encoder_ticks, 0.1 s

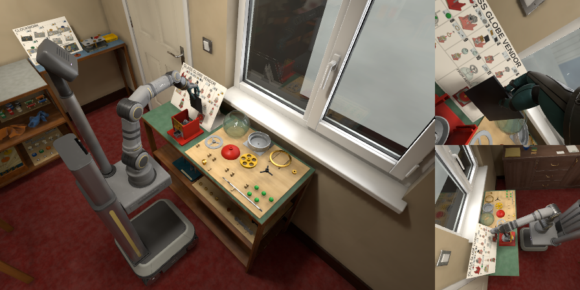R joints -18 6 1 93 -26 44 25, 535 108 1047, 10 -16 -98, 99 6 9, 0, tips 12 33 105, 20 46 105, 4 45 105. Torso joints 460. Base. Camera -182 -842 1920, 47 49 -74, 73 -69 0
1845,2111,2056,3109,1755,2551,2330,0,12,33,105,20,46,105,4,45,105,460,0,0,2048

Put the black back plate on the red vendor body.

1821,2063,2069,3187,1719,2543,2392,0,12,50,98,19,40,103,4,36,100,460,0,0,2048
